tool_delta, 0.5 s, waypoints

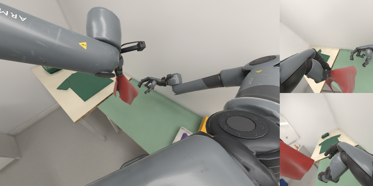R 22 479 430, -75 41 -51, -57 0 83, 58, tips 17 10 124, 27 84 125, 6 84 124, -13 40 67. L -94 272 341, 0 100 0, 29 0 -96, 0, tips 18 -37 123, 24 -50 125, 6 -43 122, -14 -43 56. Base. Camera 738, 0 78 63, 100 0 0

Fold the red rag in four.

R560492521500491499501t500500500i500500500m500500500r500500500 L500500500500500500500t503472487i499517492m500508494r500500500 B500500500
